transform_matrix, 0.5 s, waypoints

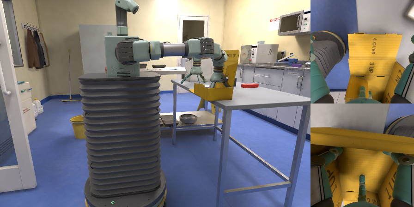R 598 -41 817, -1 0 -100, -90 44 1, 106, tips 0 -61 147, 53 30 146, -52 30 146. L 566 235 841, 0 6 -100, 88 47 3, 142, tips 0 109 127, 95 -55 129, -97 -55 128. Base. Camera 9 -1133 1071, 17 95 -25, 98 -17 -1
right matrix: -0.440 -0.898 -0.009 0.598 -0.898 0.440 0.005 -0.041 0.000 0.010 -1.000 0.817; gripper: 0.106; thumb: 0.000 -0.061 0.147; index: 0.053 0.030 0.146; middle: -0.052 0.030 0.146
left matrix: -0.472 0.882 0.003 0.566 0.880 0.471 0.058 0.235 0.050 0.029 -0.998 0.841; gripper: 0.142; thumb: 0.000 0.109 0.127; index: 0.095 -0.055 0.129; middle: -0.097 -0.055 0.128
base: 0.000 0.000 0.000

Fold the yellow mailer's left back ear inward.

right matrix: -0.426 -0.904 -0.033 0.595 -0.905 0.426 -0.010 -0.042 0.023 0.026 -0.999 0.806; gripper: 0.090; thumb: 0.000 -0.058 0.147; index: 0.052 0.028 0.147; middle: -0.049 0.033 0.148
left matrix: -0.660 0.751 0.021 0.641 0.737 0.642 0.214 0.297 0.147 0.157 -0.977 0.910; index: 0.096 -0.055 0.129; middle: -0.096 -0.056 0.128
